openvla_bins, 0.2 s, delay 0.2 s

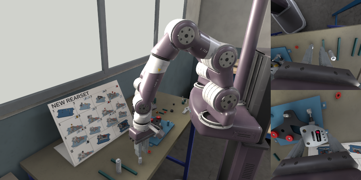R 27 180 968, -1 92 40, -57 32 -76, 78. L 26 256 730, 0 92 39, -79 24 -56, 25. Base. Camera 623, 0 -92 -39

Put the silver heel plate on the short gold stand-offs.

128 133 130 128 128 128 184 128 128 128 128 128 128 67 128 128 128
